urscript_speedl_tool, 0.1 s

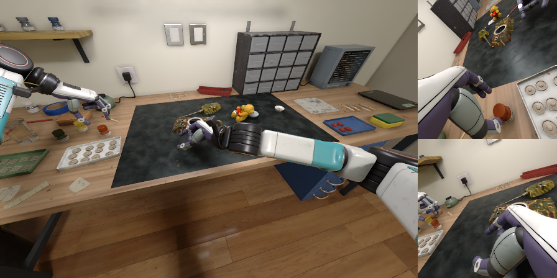R -92 308 350, -87 50 -5, -6 0 100, 26, tips 15 16 122, 15 78 123, 6 36 87, -9 32 78, -18 32 70. L -412 280 437, 0 100 0, -80 0 -60, 48, tips 15 -16 122, 23 -79 123, 7 -79 123, -9 -32 78, -19 -32 71. Camera 357, 0 66 75, 100 0 0

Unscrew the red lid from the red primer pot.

speedl(in_tool([0.000, 0.000, 0.000, 0.00, 0.00, 0.00]), a=5) # right
rq_move(182) # right
set_thumb([0.000, 0.000, 0.000]) # right
set_index([0.000, 0.000, 0.000]) # right
set_middle([0.000, 0.000, 0.000]) # right
set_ring([0.000, 0.000, 0.000]) # right
set_little([0.000, 0.000, 0.000]) # right
speedl(in_tool([-0.005, -0.001, 0.037, 0.00, 0.00, 0.00]), a=5) # left
rq_move(123) # left
set_thumb([0.000, 0.000, 0.000]) # left
set_index([0.000, 0.000, 0.000]) # left
set_middle([0.000, 0.000, 0.000]) # left
set_ring([0.000, 0.000, 0.000]) # left
set_little([0.000, 0.000, 0.000]) # left
